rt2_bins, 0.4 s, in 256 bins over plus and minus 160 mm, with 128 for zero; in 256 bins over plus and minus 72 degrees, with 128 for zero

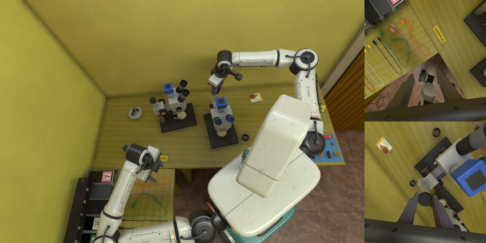R 530 -206 297, 17 5 -98, -25 97 0, 36. L 341 279 328, 0 0 -100, 50 -87 0, 60. Base. Camera 8 197 1240, 45 -14 -88, -56 -81 -16

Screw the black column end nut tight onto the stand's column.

0 128 127 117 128 128 128 204 128 128 128 128 128 128 136 128 128 128
